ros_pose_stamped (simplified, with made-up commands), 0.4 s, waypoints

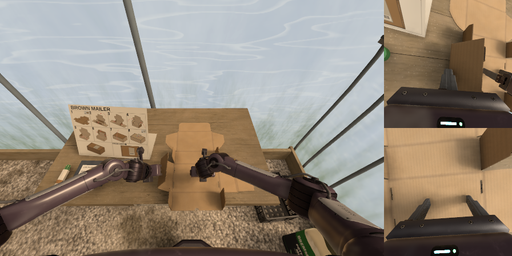R 486 -50 831, 31 0 -95, 1 -100 0, 90. L 468 173 901, 41 -20 -89, 2 -97 23, 0. Base. Head 0 49. Camera 128 1 1624, 65 0 -76, 0 -100 0
right_pose: {position: {x: 0.4863, y: -0.0499, z: 0.8312}, orientation: {x: -0.987, y: -0.005, z: -0.159, w: 0.001}}
right_gripper: {position: 0.0896}
left_pose: {position: {x: 0.4678, y: 0.1728, z: 0.9006}, orientation: {x: 0.972, y: 0.031, z: 0.207, w: 0.110}}
left_gripper: {position: 0.0000}
base: {forward: 0.0000, left: 0.0000, turn_left: 0.000}
head: {pan: 0.000, tilt: 0.861}

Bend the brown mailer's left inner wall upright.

right_pose: {position: {x: 0.4860, y: -0.0646, z: 0.8566}, orientation: {x: -0.988, y: -0.005, z: -0.155, w: 0.002}}
right_gripper: {position: 0.0496}
left_pose: {position: {x: 0.4909, y: 0.1884, z: 0.9550}, orientation: {x: 0.971, y: -0.139, z: 0.173, w: 0.084}}
left_gripper: {position: 0.0400}
base: {forward: 0.0002, left: 0.0001, turn_left: 0.000}
head: {pan: -0.003, tilt: 0.862}
